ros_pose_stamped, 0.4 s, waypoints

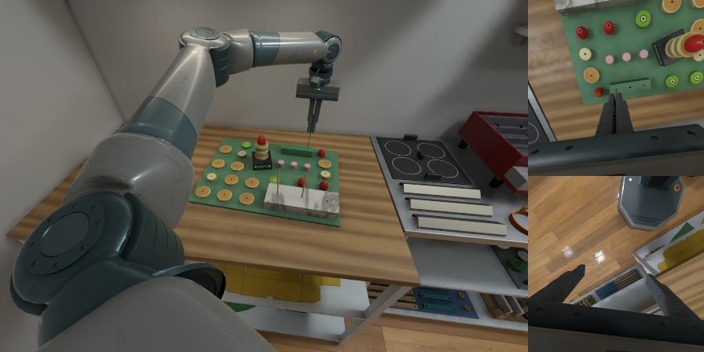R 463 -241 238, 0 0 -100, 0 100 0, 128. L 710 458 134, 0 0 -100, -57 82 0, 3. Base. Head 47 44. Camera 112 61 578, 49 53 -70, 73 -68 0
right_pose: {position: {x: 0.4630, y: -0.2412, z: 0.2383}, orientation: {x: 0.000, y: -1.000, z: 0.000, w: 0.001}}
right_gripper: {position: 0.1280}
left_pose: {position: {x: 0.7103, y: 0.4582, z: 0.1340}, orientation: {x: 0.300, y: -0.954, z: -0.001, w: 0.000}}
left_gripper: {position: 0.0028}
base: {forward: 0.0000, left: 0.0000, turn_left: 0.000}
head: {pan: 0.820, tilt: 0.768}

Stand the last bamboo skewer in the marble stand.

right_pose: {position: {x: 0.4627, y: -0.2412, z: 0.2384}, orientation: {x: 0.000, y: -1.000, z: 0.000, w: 0.001}}
left_pose: {position: {x: 0.6164, y: 0.3390, z: 0.1463}, orientation: {x: 0.300, y: -0.954, z: -0.001, w: 0.002}}
left_gripper: {position: 0.0000}
head: {pan: 0.819, tilt: 0.768}
